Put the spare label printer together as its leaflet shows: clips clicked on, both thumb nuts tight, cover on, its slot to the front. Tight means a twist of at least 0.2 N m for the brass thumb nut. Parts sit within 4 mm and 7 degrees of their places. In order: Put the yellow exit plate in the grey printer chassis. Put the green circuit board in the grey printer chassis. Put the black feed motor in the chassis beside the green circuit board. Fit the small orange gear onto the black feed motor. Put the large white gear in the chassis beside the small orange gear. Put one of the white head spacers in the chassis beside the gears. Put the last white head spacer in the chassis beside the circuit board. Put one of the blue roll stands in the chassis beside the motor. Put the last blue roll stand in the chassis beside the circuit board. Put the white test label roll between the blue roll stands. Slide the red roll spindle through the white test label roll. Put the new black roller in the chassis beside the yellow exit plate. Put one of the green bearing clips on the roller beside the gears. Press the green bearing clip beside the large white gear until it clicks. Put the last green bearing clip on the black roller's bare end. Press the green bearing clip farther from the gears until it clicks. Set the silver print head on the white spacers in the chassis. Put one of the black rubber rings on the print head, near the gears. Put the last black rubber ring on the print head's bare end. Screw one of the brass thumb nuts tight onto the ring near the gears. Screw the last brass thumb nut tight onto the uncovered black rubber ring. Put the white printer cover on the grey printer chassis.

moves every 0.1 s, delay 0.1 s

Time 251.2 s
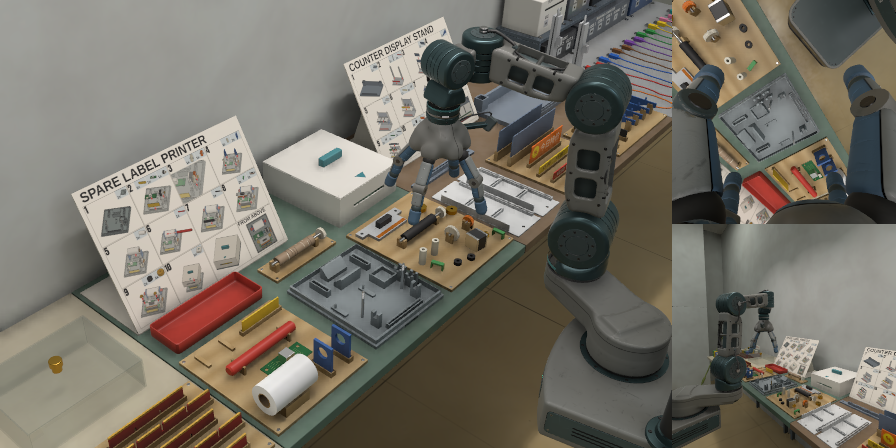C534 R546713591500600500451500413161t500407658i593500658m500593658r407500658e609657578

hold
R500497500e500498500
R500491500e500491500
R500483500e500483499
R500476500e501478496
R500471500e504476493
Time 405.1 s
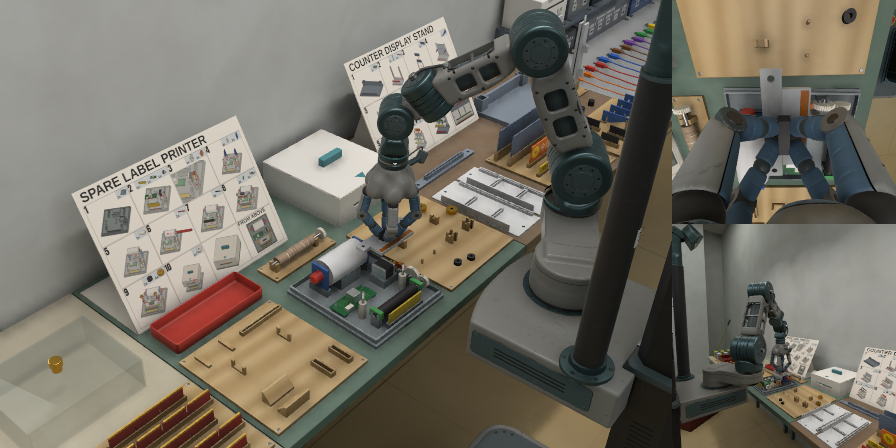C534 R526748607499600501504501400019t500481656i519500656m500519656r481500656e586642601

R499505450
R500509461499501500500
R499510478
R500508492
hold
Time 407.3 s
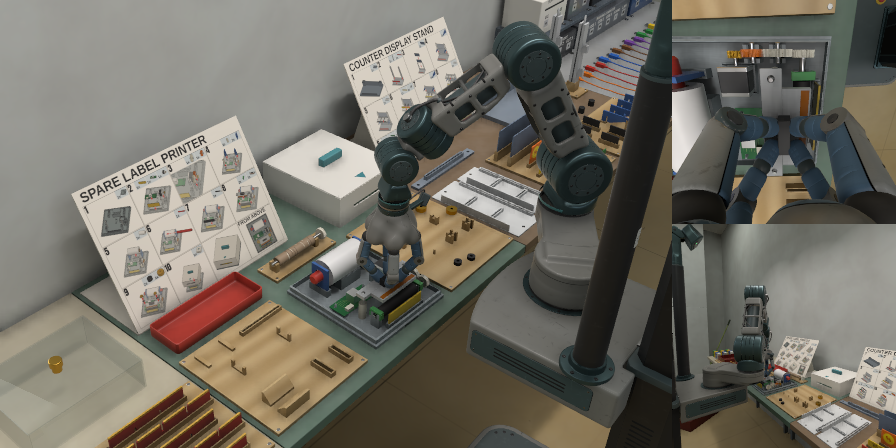C534 R526757583500600500503500400019t500481656i519500656m500519656r481500656e579645593

R500504500
R500504500
R500505500
R500505500
R500504500
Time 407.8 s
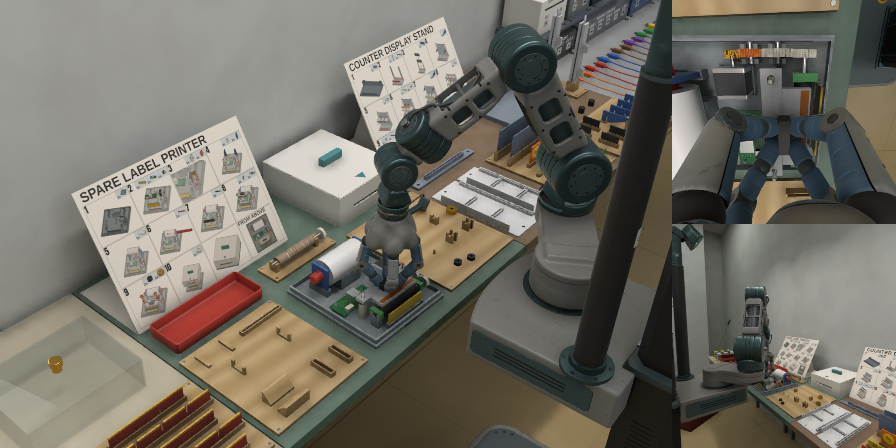C534 R526760583500600500503500400019t500481656i519500656m500519656r481500656e578645593

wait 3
R500500500t500507497i486500493m500487494r513500494
Rt500500501i501500500m500500499r501500500
Rt500498500i502500500m500502500r498500500
Rt500496500i504500500m500504500r496500500
Rt500496499i504500499r496500499
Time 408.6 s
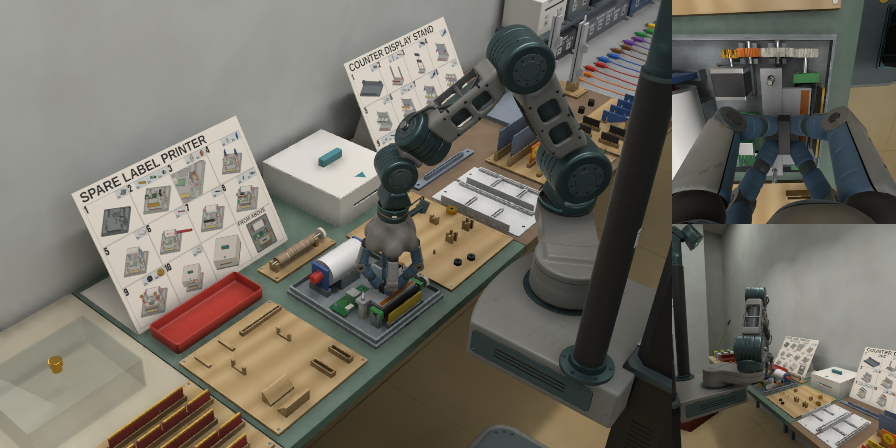C534 R526761583500600500503500400024t500479656i522500657m500522656r479500657e577646593

Ri503500500m500503500
hold
Rt500498501i502500501m500502501r497500501
R501495500t500497502i503500501m500503501r497500502
R501485501r497500502
R511479509t500498501r498500501
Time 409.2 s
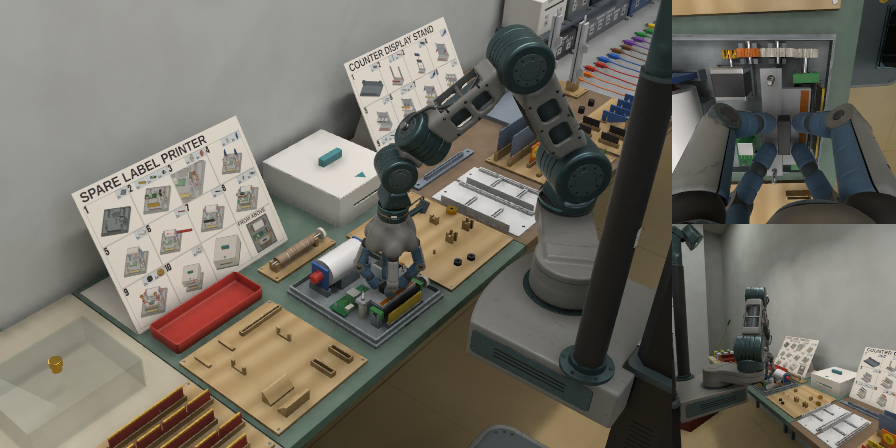C534 R526760583500600500503500400034t500474657i526500657m500526657r474500657e579645593

R527481524500499500500
R541487537t500499500i501500500m500501500r499500500
R546494542500499500500
R547499543
R548501543500499499500
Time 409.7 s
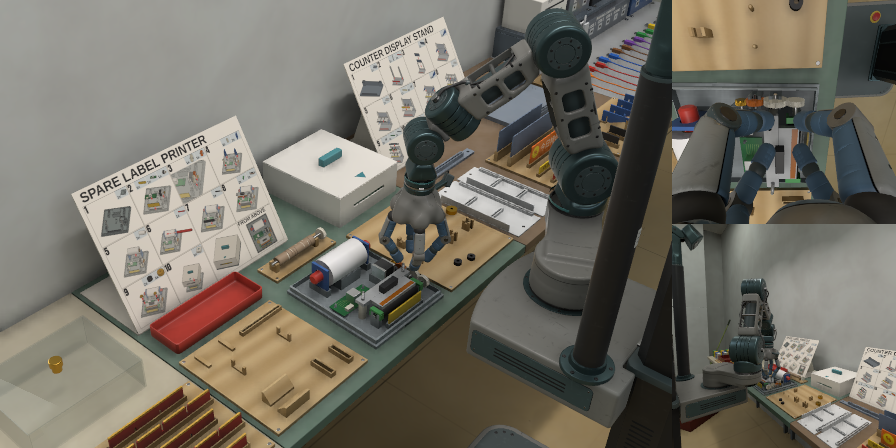C534 R541753597499600500505500400037t500472658i528500657m500528657r472500658e595640598

R547506542
R545514540501499499500
R534520531501499500500e510505504
R520522518e499509504
R508518507e494507503
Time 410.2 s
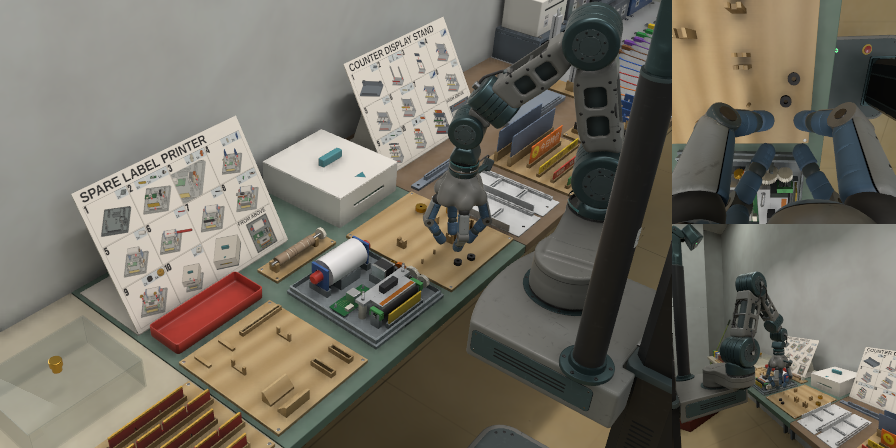C534 R564758618500600500507500400037t500472658i528500657m500528657r472500658e609639601

hold
hold
hold
R500500500
R500500501500503500500t500502499i497500499m500498499r504500498
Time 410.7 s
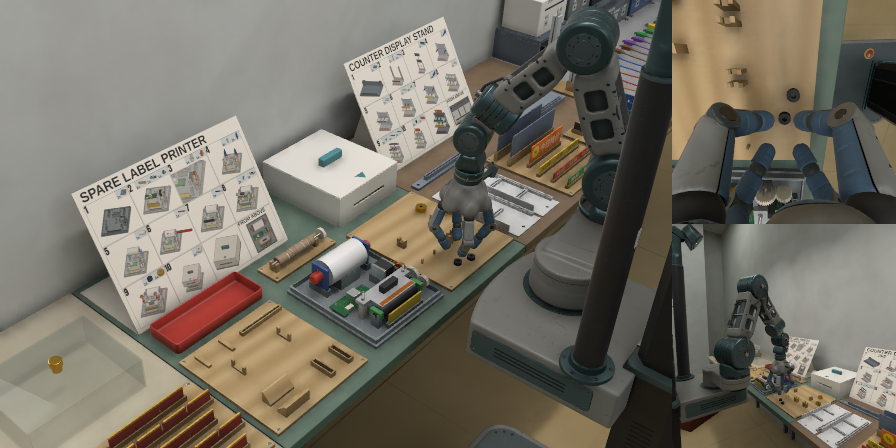C534 R566762619500600500507500400037t500472658i528500657m500528657r472500658e607641602

R502499502500509500500t500508497i488500496m500488496r513500495
R503498503500518500500t500503499i496500499m500496499r504500499
R504498504500528500500t500508497i488500495m500488495r512500495
R505499505500535500500t500500501i499500500m500500501r500500501
R506500506500538499500t500506498i490500496m500490496r510500496
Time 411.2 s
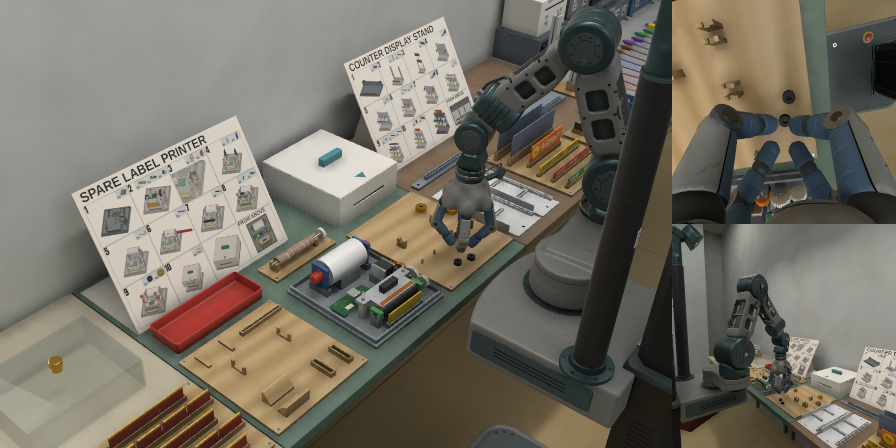C534 R567762621500600500482500402024t500478655i520500655m500520655r481500655e608640602

R505500505500538499500t500498501i503500502m500503502r497500502
R505501505500537500500t500504498i494500498m500494497r506500497
R505502505500532500500t500495502i509500504m500509504r491500504e504503499
R504503504500524500500t500496503i508500504
R501502502500514500500m500508504r491500504
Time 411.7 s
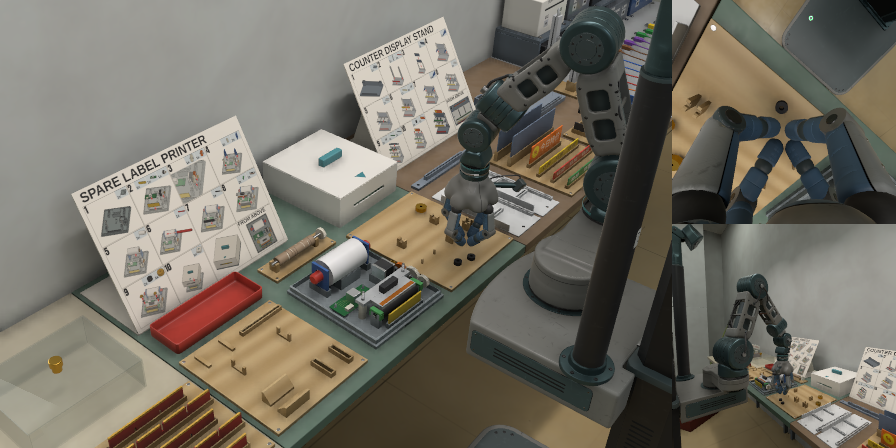C534 R570763624501600500422501437021t500479656i518500655m500519655r482500655e610641602

hold
R500500500
hold
hold
R501501500
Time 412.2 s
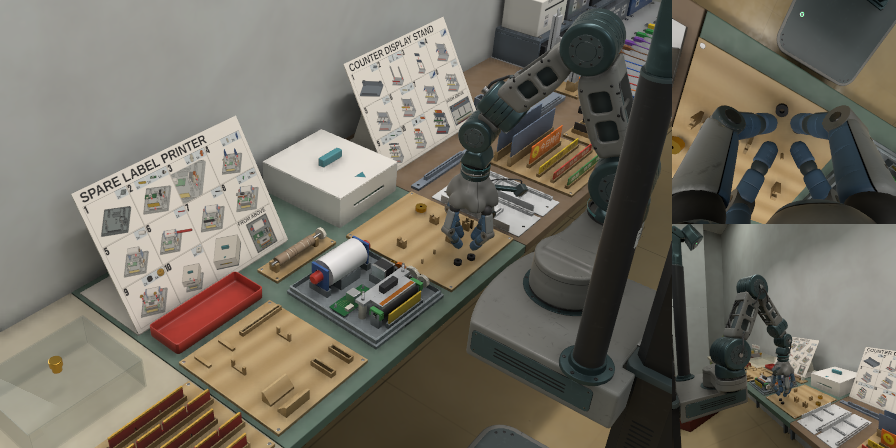C534 R570763624501600500417501444029t500476658i523500657m500524657r476500657e610641602

R503502500
R504503500
R505503500500500501500
R505503500
R504503500
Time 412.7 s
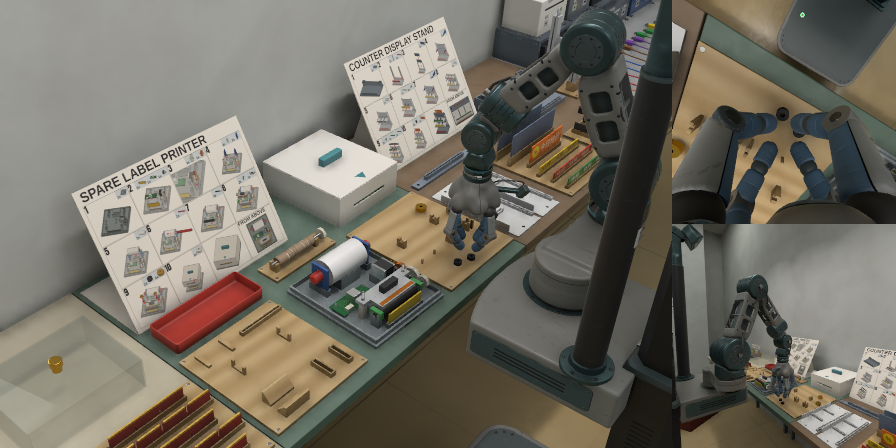C534 R572764624500600500417500444029t500476658i523500657m500524657r476500657e610642602

R502505500
R501506500
R501506500
R501505500
R501505500
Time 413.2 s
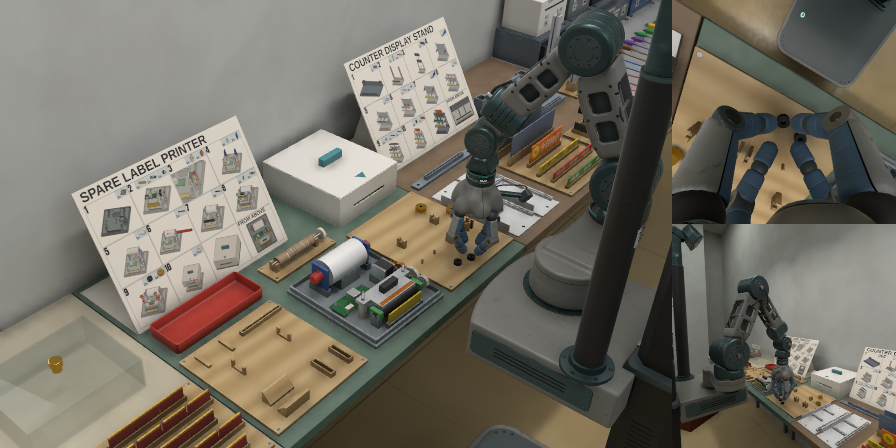C534 R573767624500600500417500444029t500476658i523500657m500524657r476500657e609642603

R501506500
R502506500
R501506500
R501505500
R501505500
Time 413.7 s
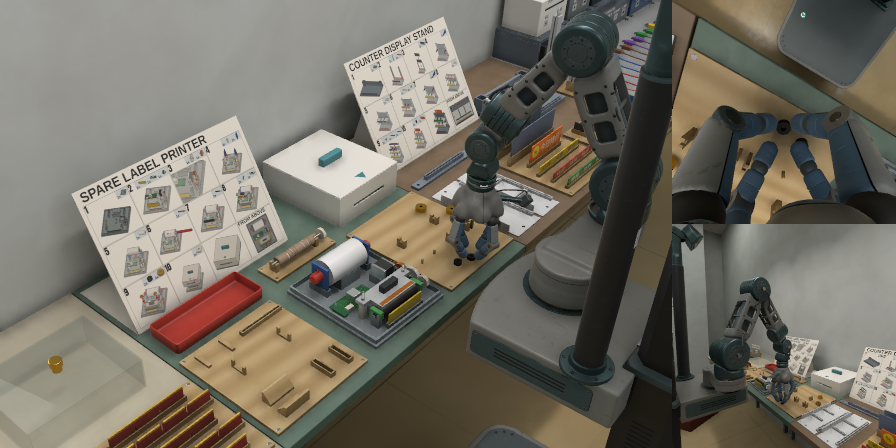C534 R574770624500600500417500444029t500476658i523500657m500524657r476500657e607643604

R501506500
R501506500
R500506500499500500500
R500505500
R499498500500500500500
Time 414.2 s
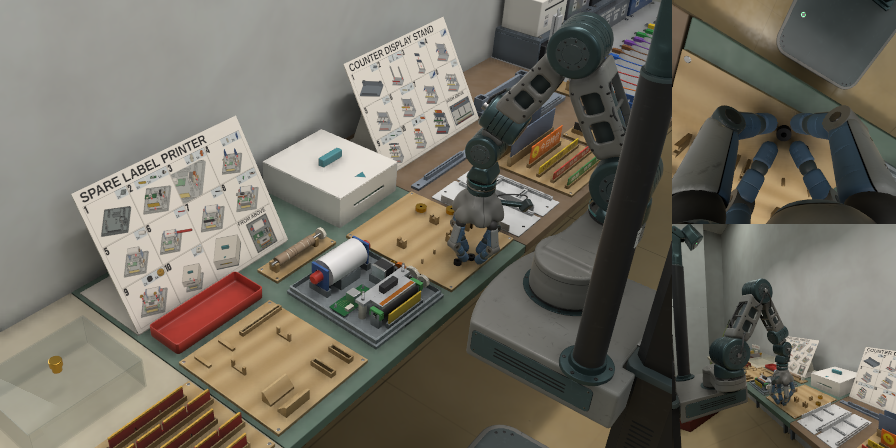C534 R574772624500600500417500444027t500476658i523500657m500522657r476500657e605645606

Rt500499500
hold
hold
R500500500
hold
R500500500500498500500
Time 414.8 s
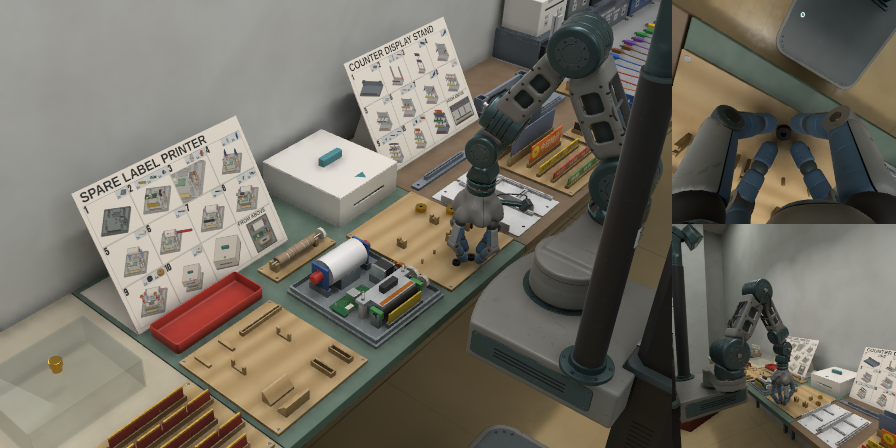C534 R574772624500600500417500444029t500476658i523500657m500524657r476500657e606644606

R500500500500493500500
R500500500500487500500
R500500500500478500500
R500500500500471500500
R500500500500468500500
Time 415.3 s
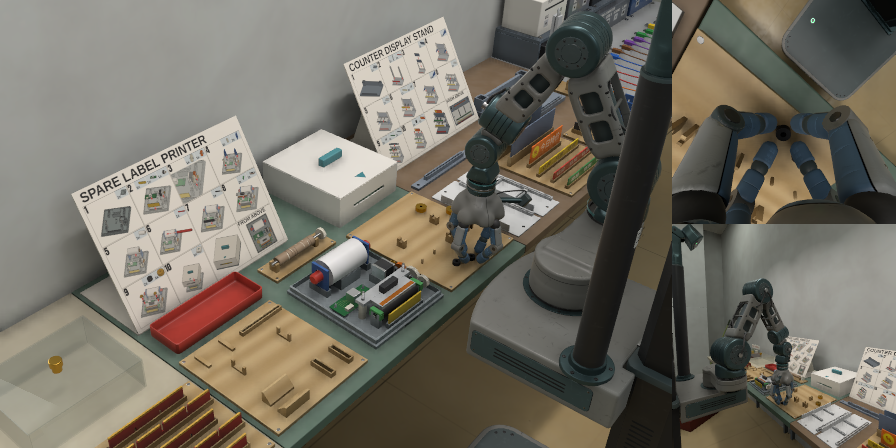C534 R574772624500600499434499425029t500476658i523500657m500524657r476500657e605644606

R500501500501468500500
R500502500501469500500
R500502500500474500500e502503498
R500502501500486500500
R501502500500496500500
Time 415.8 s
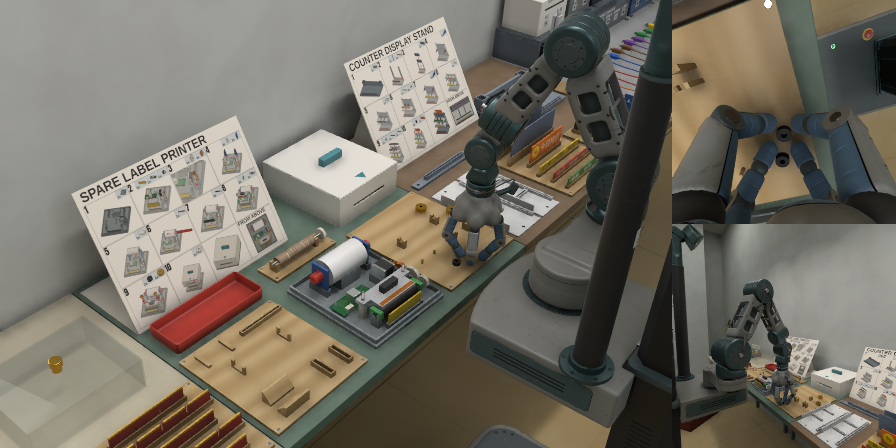C534 R574773624500600500480500402029t500476657i523500657m500524657r476500657e605644606

hold
Ri501500500
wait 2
Rt500505500i496500500m500495500r505500500
hold
Rt500505500i495500500m500495500r505500500
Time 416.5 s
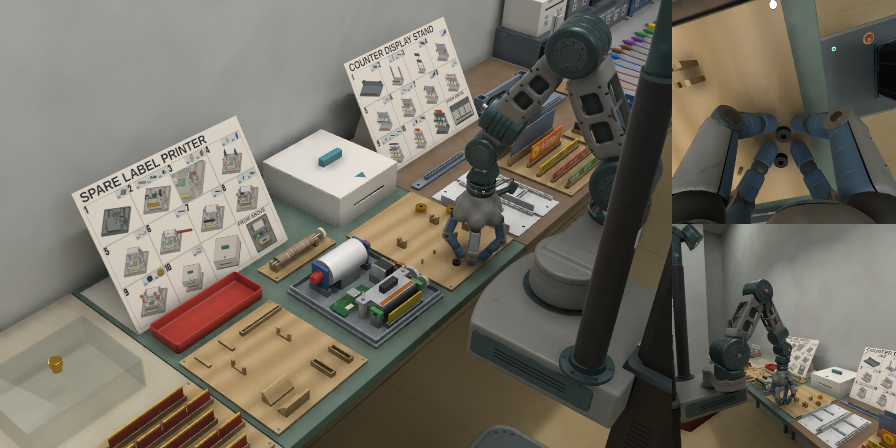C534 R574773624500600500482500402027t500477657i523500657m500523657r477500657e605645606

Rt500505500i495500500m500495500r505500500
Rt500501499i498500499m500498499r502500499
Rt500502499i498500499m500497499r502500499
Ri498500499r502500499
hold
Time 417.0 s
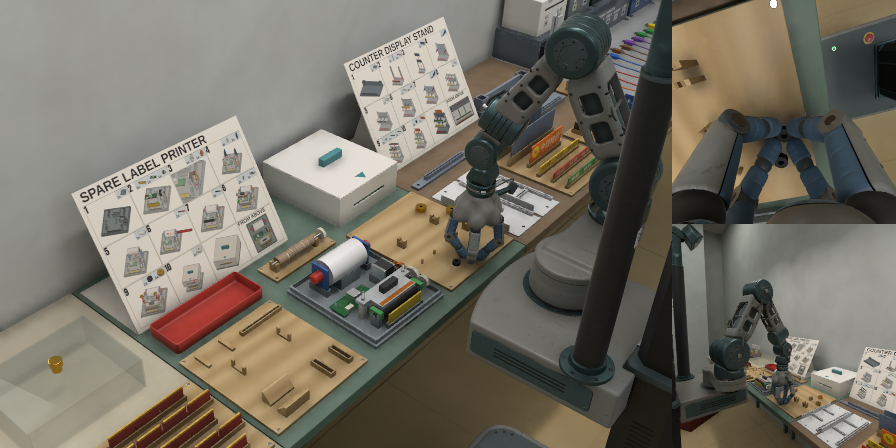C534 R574773624500600500482500402016t500483657i517500657m500517657r483500657e605645606

hold
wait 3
R500498500
R500492500
R497479498
R492466494
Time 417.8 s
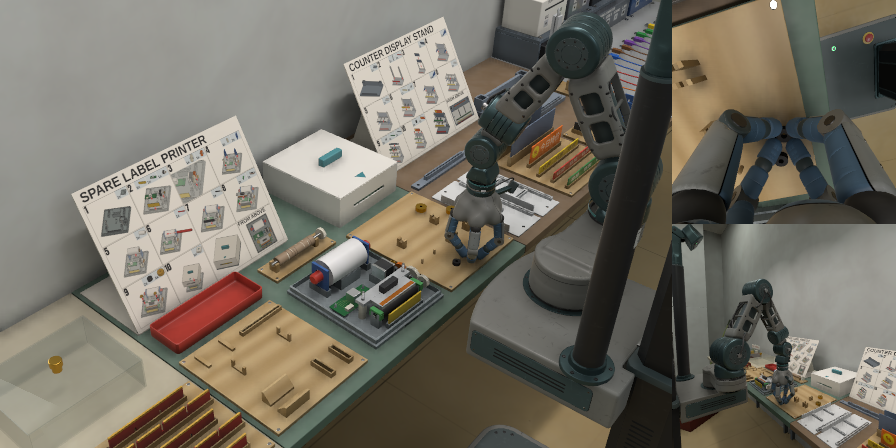C534 R574772624500600500481500402014t500483657i517500657m500517657r484500657e606644605

R480460486500501500500
R467461478
R455472471e492498491
R449485466500502499500e476504495
R447495464
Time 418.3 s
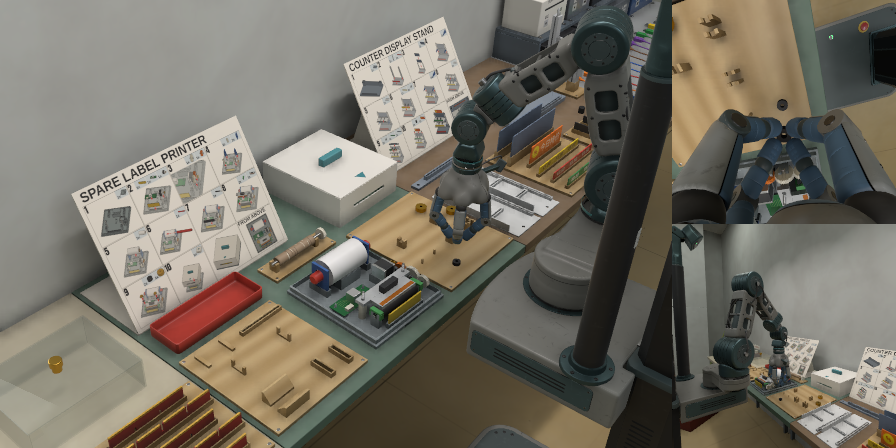C534 R561754615500600500480500402014t500483657i517500657m500517657r484500657e611639598

R447499465499501500500
R453501468
R462503474499501501500
R478505485
R492506495
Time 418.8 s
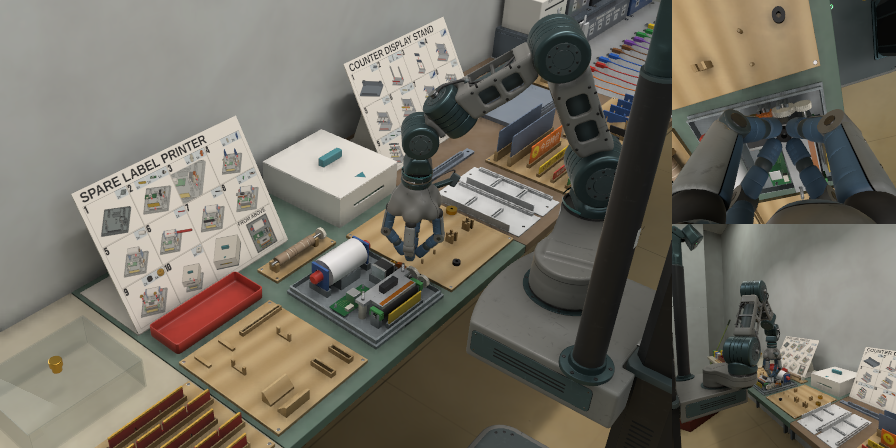C534 R536753598501600500478500402014t500483657i517500657m500517657r484500657e592643597

R500504500
hold
hold
hold
hold
hold
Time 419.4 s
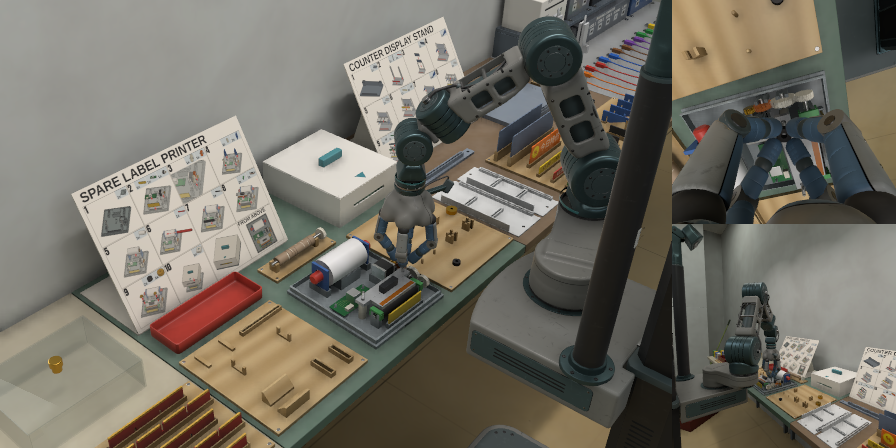C534 R534755597500600500478500403014t500483657i517500657m500517657r484500657e590644597

R499501500501499500500
R499503500
R500505500
R501506500
R500505500
R500505500
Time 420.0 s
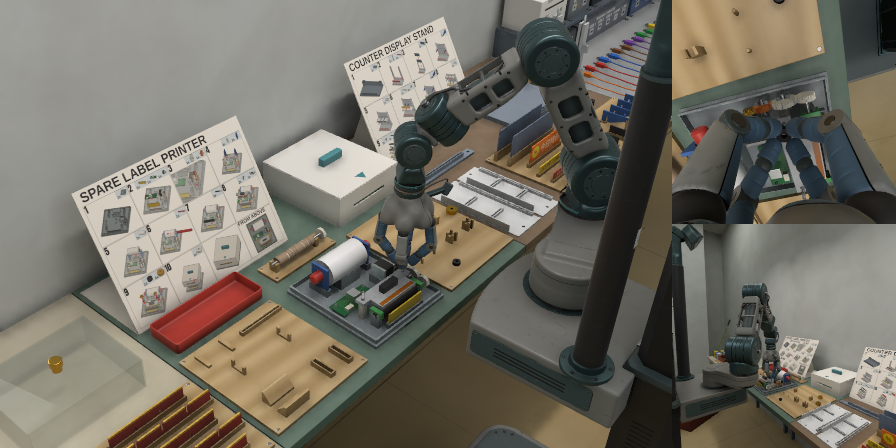C534 R534757597500600500479500402014t500483657i517500657m500517657r484500657e589644597

R500505500
R500505500
R500505500
R500505500
R500505500
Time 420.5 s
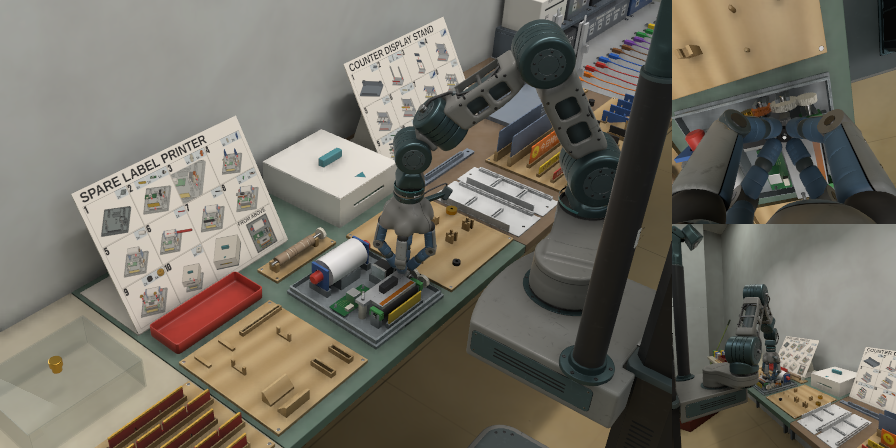C534 R534759597500600500478500402014t500483657i517500657m500517657r484500657e587645597

R500505500
R500504500
hold
R500500500
hold
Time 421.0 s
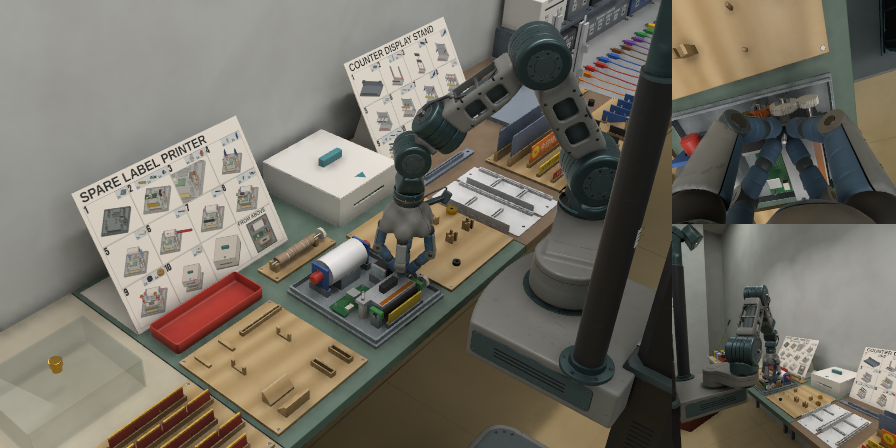C534 R534761597500600500478500402014t500483657i517500657m500516657r484500657e586646597

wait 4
Rr501500500
Ri499500500
Rt500499500i501500500m500501500r499500500
Rt500497500i503500500m500503500r497500500
Rt500495500i505500500m500505500r495500500
Ri504500500
hold
hold
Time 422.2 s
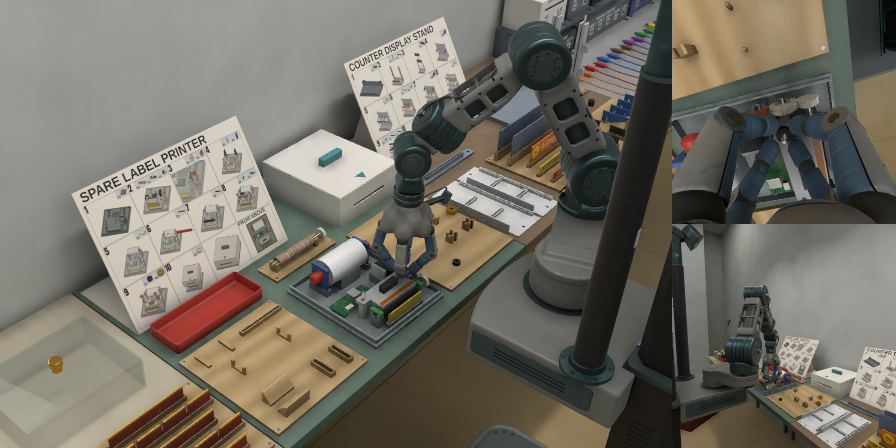C534 R534761597500600500478500402024t500478657i521500657m500521657r479500657e586646597

hold
R502493501
R504485503
R516483512t500499500i501500500m500501500r499500500
R531486522m500502500
R542492529500499500500t500499501i501500501m500502501r498500501
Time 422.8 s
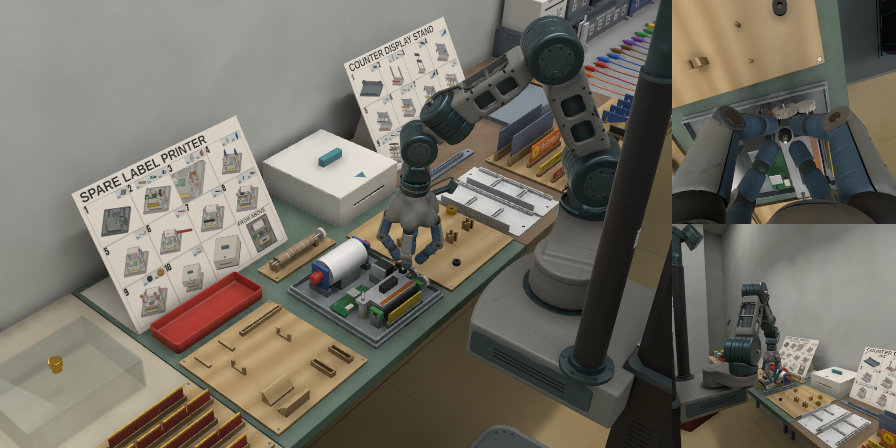C534 R539756600500600501479500402025t500478657i522500657m500522657r478500657e591643597

R545498531500498500500i501500501
R543507531r499500500
R540514529500499499500
R528518520
R515519510
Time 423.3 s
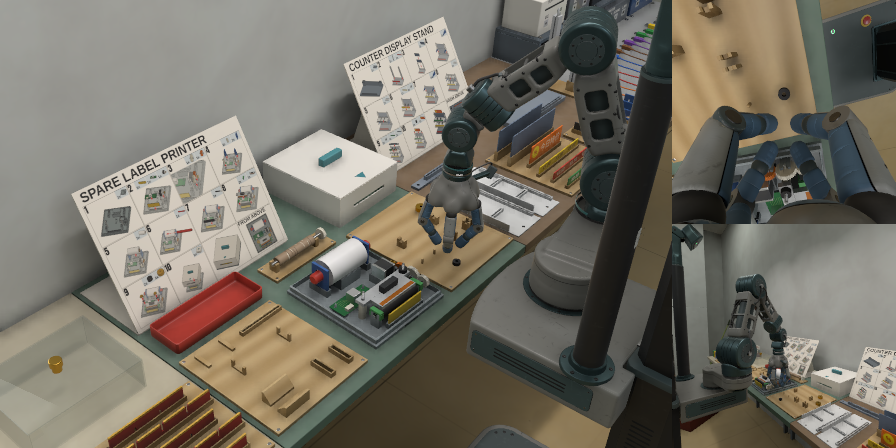C534 R561758616499600500481500402028t500477658i523500658m500524658r477500657e607640600

R505513504
hold
hold
hold
hold
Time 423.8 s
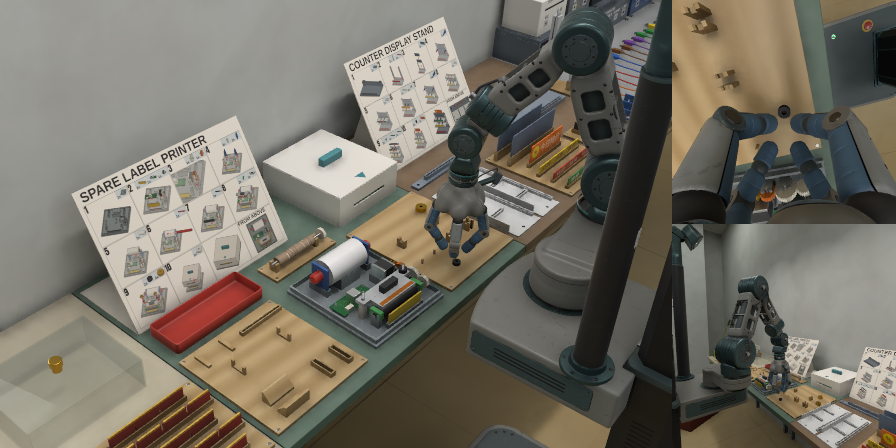C534 R563763618500600500481500402028t500477658i523500658m500524658r477500657e605641602

hold
R503505502t500499500i501500500r499500500
R506510504
R506519504e492509504
R504525503
R503522501
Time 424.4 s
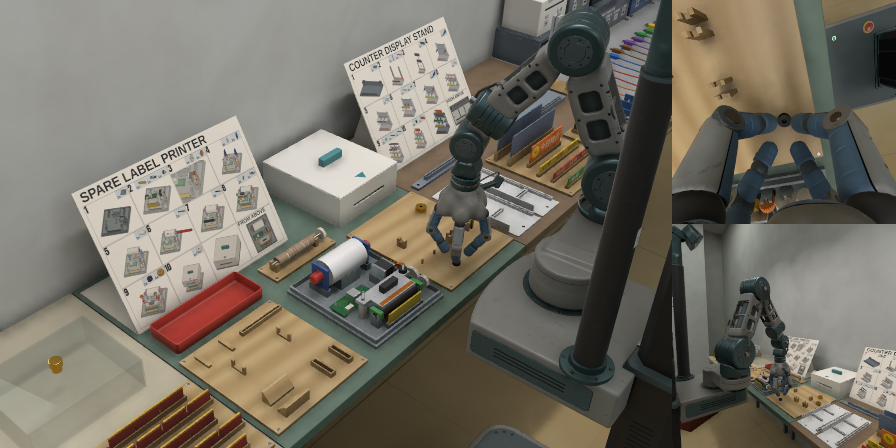C534 R565767619500600500481500402029t500476658i524500658m500524658r476500657e603643603

R501513501
R500505500
Rm500501500
hold
hold
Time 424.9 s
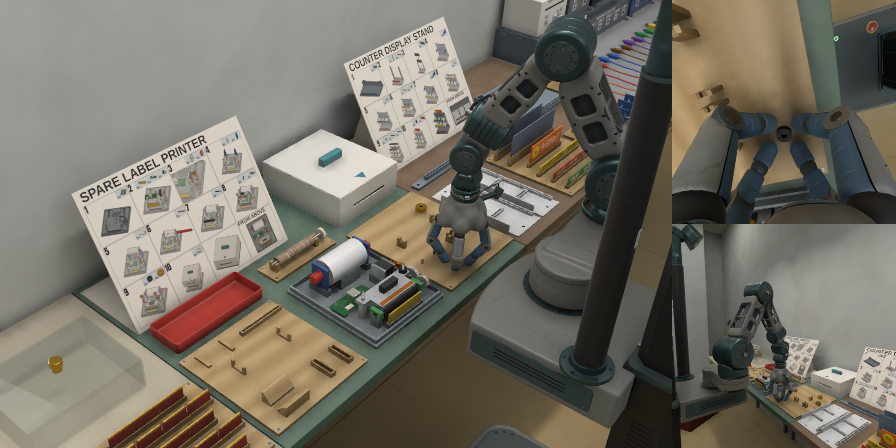C534 R565773619500600500481500402028t500476657i524500657m500523657r476500657e599646605

R500501500t500505500i495500500m500496500r504500500
hold
Rt500505500i495500500m500495500r504500500
Rt500504500i495500500m500495500r504500500
Rr504500500
Rt500502499i498500499m500498499r502500499
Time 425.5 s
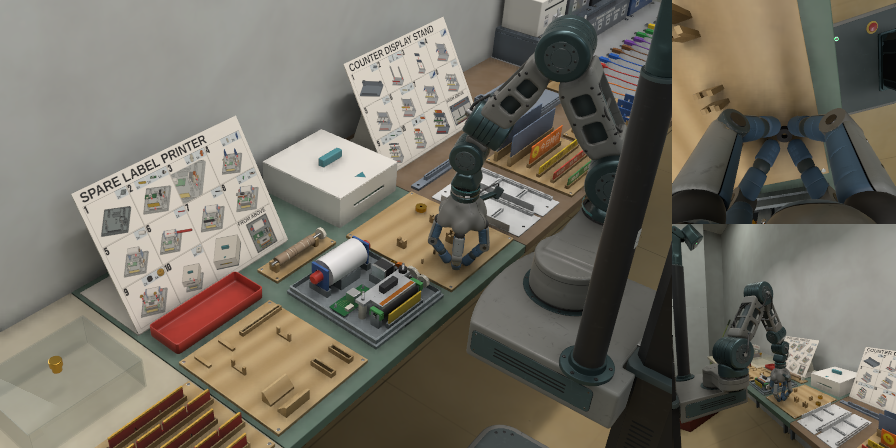C534 R565773619500600500481500402018t500482658i519500657m500519657r480500657e599646605

Rt500502499i498500499r501500499
Ri498500499m500498499r501500499
R500500500
hold
hold
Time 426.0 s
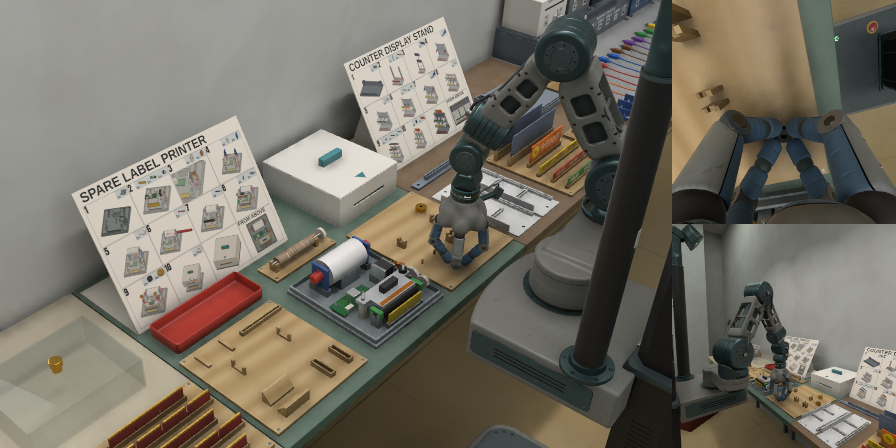C534 R565773619500600500481500402015t500484657i517500657m500517657r483500656e599646605

R500497499
R499491499
R495477496
R488464490
R475461479
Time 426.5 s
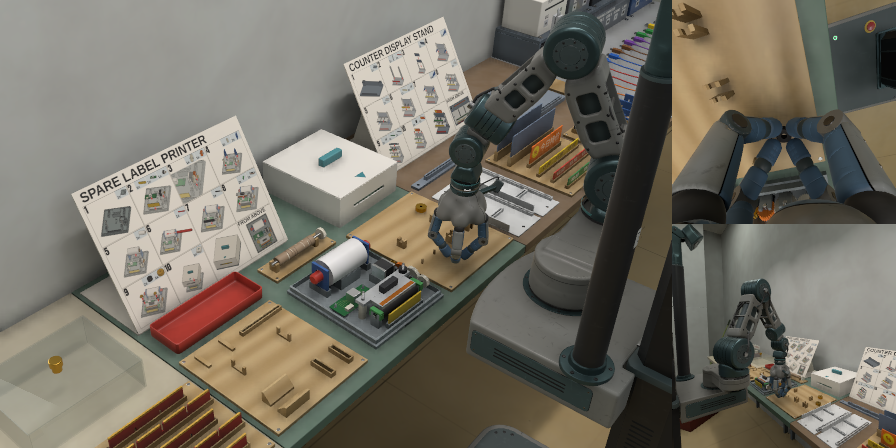C534 R564766618500600500481500402015t500484657i517500657m500517657r483500656e602643603

R463466468
R453476461499501499500
R449485457
R448494455499501500500e463509492
R448498455500501500500
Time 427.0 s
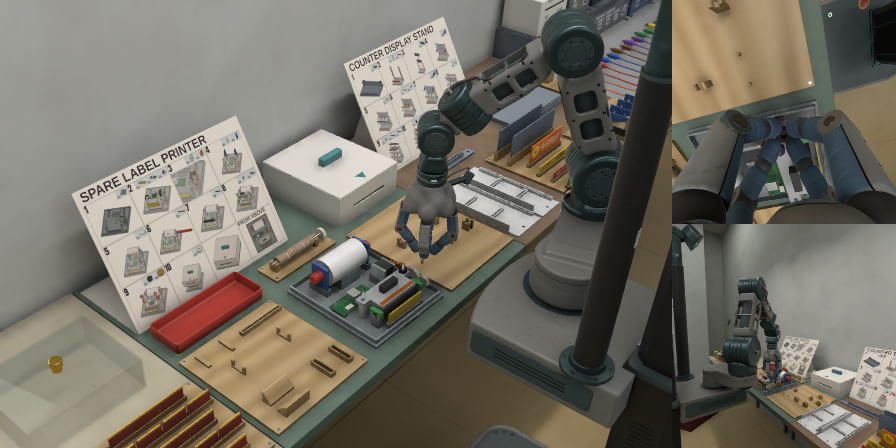C534 R542753600500600500480500402015t500484657i517500657m500517657r483500656e599640598

R449500455
R449500456
R454502461499501501500
R462503467
R478505481
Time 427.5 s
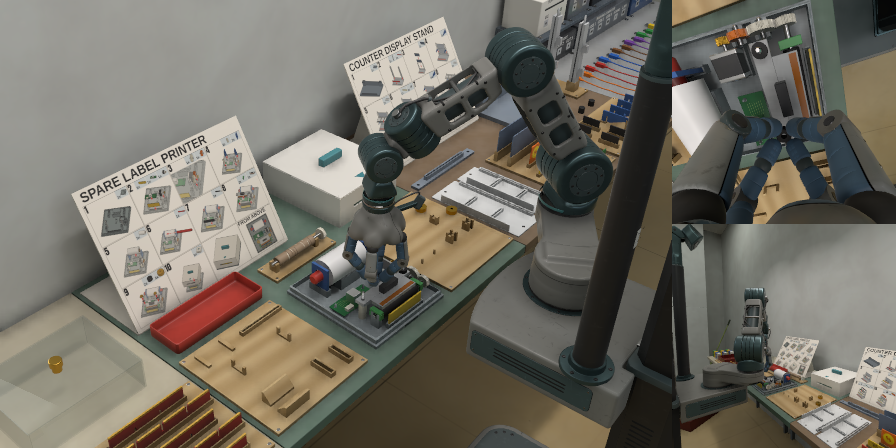C534 R517753578501600500478500403015t500484657i517500657m500517657r483500656e577647592

R492506493
hold
hold
hold
hold
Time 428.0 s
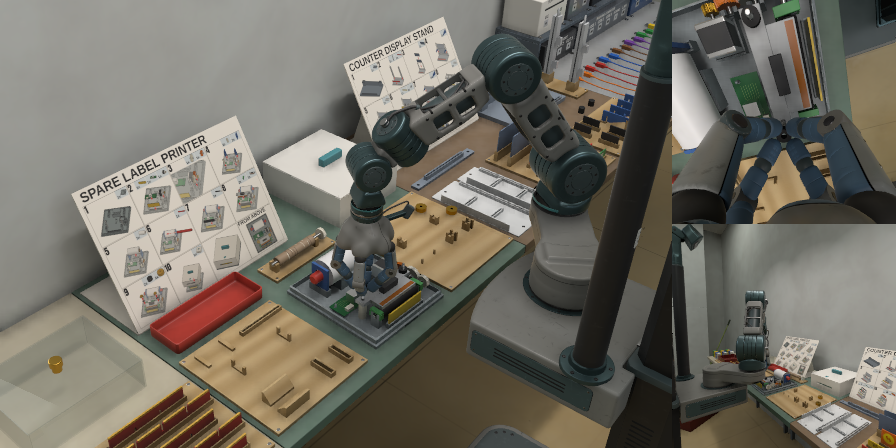C534 R513755574500600500478500403015t500484657i517500657m500517657r483500656e571649590

R500501501
hold
R500503500
R500504500
R500505500
R500505500e500504499
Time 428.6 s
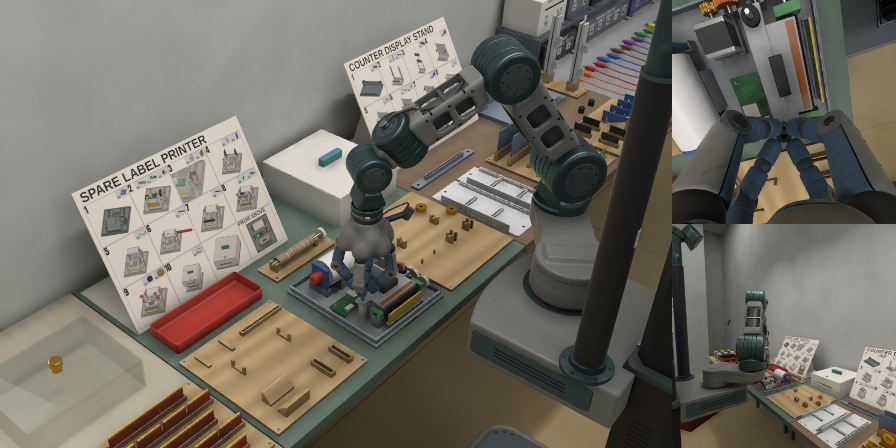C534 R513756574500600500478500403015t500484657i517500657m500517657r483500656e570649590

R500505500e500504499
R500505500e499504499
R500505500
R500505500i498501499
R500505500i498501499
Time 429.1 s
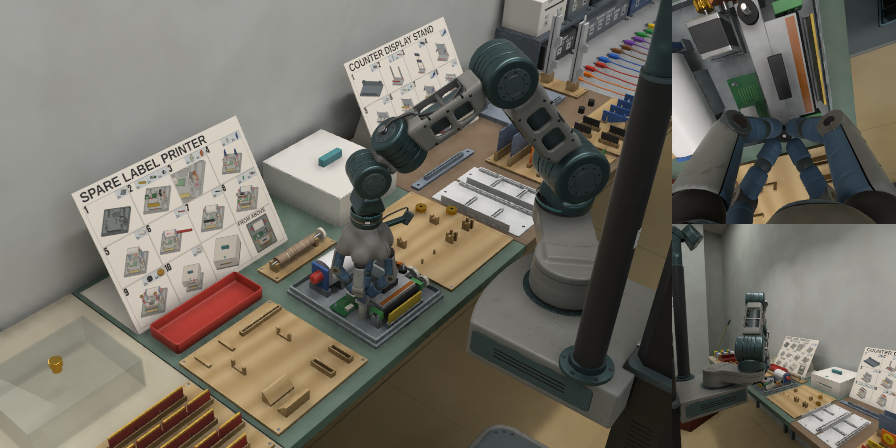C534 R513759574500600500478500402015t500484657i517500657m500517657r483500656e570651589

R500505500i498501500
R500505500i499501500
R500505500i499501500m500498499
Ri499501499
R500500500i499501499
